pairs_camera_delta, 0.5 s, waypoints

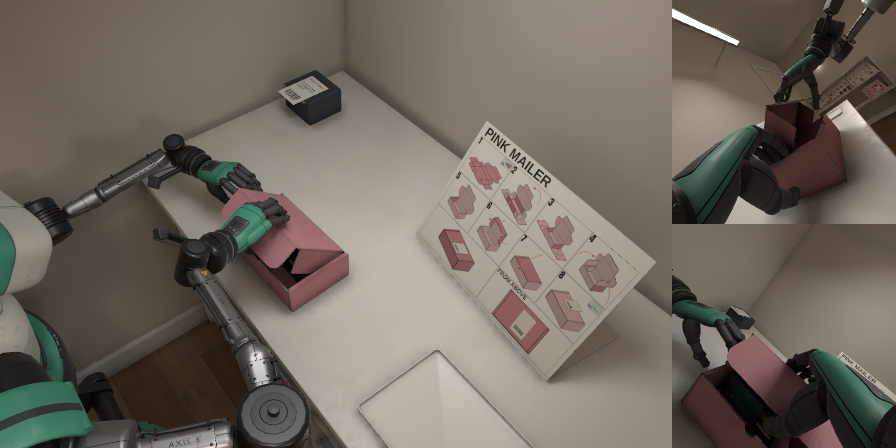R -149 17 1173, 29 26 92, 45 -89 11, 74, tips 17 8 126, 21 99 126, 4 95 126, -12 93 121, -28 94 108. L -205 -34 1318, 62 76 21, -53 20 83, 46, tips 15 -17 125, 21 -77 125, 4 -78 125, -12 -78 122, -27 -80 109. Base. Camera 1820, -2 -66 -75

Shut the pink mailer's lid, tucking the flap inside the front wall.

R: position x=-9 y=-6 z=-26 rotation rx=-18.0 ry=-8.2 rz=+6.9 grip=+2 thumb thumb_x=-1 thumb_y=-2 thumb_z=+0 index index_x=+0 index_y=-1 index_z=+1 middle middle_x=+0 middle_y=+1 middle_z=+0 ring ring_x=+0 ring_y=+2 ring_z=+0 little little_x=+0 little_y=+2 little_z=+0 | L: position x=+0 y=+8 z=+9 rotation rx=+0.3 ry=-1.3 rz=+1.2 grip=-15 thumb thumb_x=+0 thumb_y=+0 thumb_z=+0 index index_x=+1 index_y=+1 index_z=+0 middle middle_x=+0 middle_y=+17 middle_z=-3 ring ring_x=+0 ring_y=+0 ring_z=+0 little little_x=+0 little_y=+0 little_z=+0 | base forward=+0 left=+0 turn_left=+0.0
